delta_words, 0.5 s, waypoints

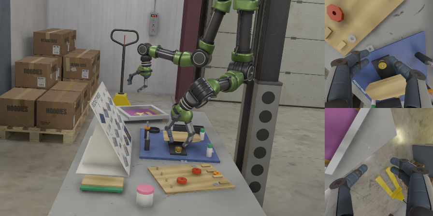R -132 446 2264, -47 86 18, -80 -51 31, 52, tips 0 -35 145, 12 34 146, -12 34 147. L 107 497 1457, -1 100 0, -90 -2 43, 44, tips 0 31 146, 12 -30 147, -12 -30 147. Base. Camera 587, 2 24 97, 100 -8 0

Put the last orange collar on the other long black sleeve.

R right 0 open 1t500500500i500500500m500501500 L right 123 down 26 near 104 ccw 39 tipright 1t500500500i500500500m500500500 B500500500
